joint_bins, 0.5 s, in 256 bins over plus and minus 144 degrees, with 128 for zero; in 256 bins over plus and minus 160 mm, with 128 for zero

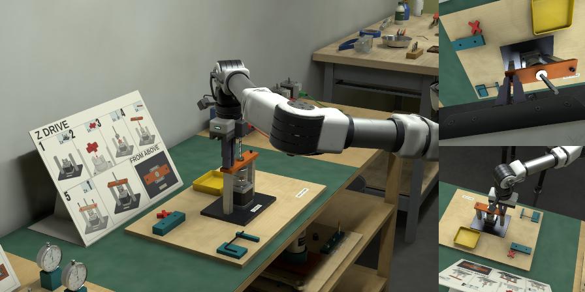R joints -52 98 87 97 81 91 -47, 764 28 164, 1 0 -100, 4 -100 0, 7. Torso joints 636. Base. Camera 24 1317 761, 48 -81 -35, -86 -51 0

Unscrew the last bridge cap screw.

128 130 130 128 126 126 76 0 128 128 128 128
